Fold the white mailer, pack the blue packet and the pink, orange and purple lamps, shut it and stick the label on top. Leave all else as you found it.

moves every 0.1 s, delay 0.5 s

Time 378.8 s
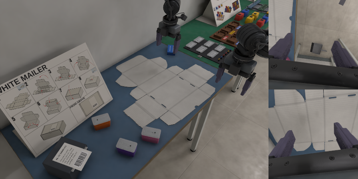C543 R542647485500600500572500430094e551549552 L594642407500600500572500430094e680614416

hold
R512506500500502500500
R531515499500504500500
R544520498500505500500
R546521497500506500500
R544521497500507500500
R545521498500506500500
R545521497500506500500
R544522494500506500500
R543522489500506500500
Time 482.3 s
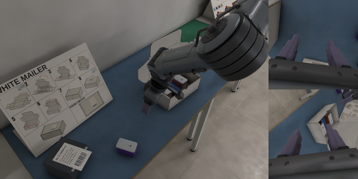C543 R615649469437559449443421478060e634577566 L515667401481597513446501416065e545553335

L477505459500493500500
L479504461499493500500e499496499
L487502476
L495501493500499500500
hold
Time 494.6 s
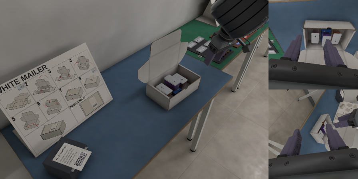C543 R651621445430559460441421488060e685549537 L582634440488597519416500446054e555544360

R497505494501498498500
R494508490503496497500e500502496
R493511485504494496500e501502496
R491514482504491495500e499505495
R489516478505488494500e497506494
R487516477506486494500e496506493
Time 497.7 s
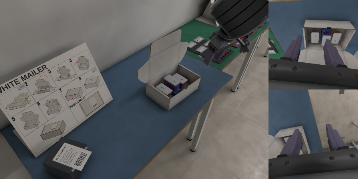C543 R612630458502600497567497426060e675563517 L583634440488597519416500446054e555544360

R466511536 L458503486497518500500
R469511537 L461503486497518500500e484477494
R470511537500501500496 L462503485496517500496e486478496
R467510538 L461503487497518500500e489481497
R467510538501500500496 L461504487497518500497e489482498
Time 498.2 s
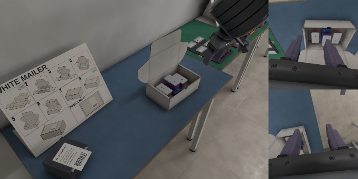C543 R610630462502600498567497426060e675564515 L580634439489598519413500451054e554543359

R468510537 L461503486497518500500
R468510537500500500496 L461502486497518500500
R470510534 L461503486496517500500
R482505521 L462504487496517500500
L462503488497518500500
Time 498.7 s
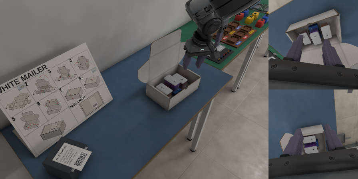C543 R591637482502600497566496425052e671567500 L558636431495599516401498484047e546531356

L463503490497518500500e492489515
L463504495497518500500e492491522
R499500501 L463503501497518501500e493494527
L465504504496518501500
L466504510496518500500
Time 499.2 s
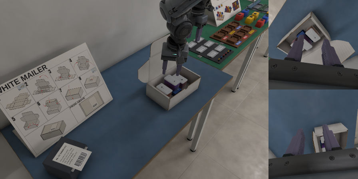C543 R576642500503600497567496426044e656571499 L536638424500599510402498518044e541523357

L467503515497518500500
L467503520497517500500
L469503521496516500500
L482501515498510501500
L494500505
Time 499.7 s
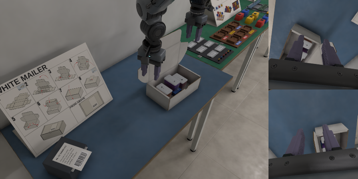C543 R576642500503600497567496426044e656571499 L515640421502600504414500552044e537519370

hold
hold
hold
hold
hold
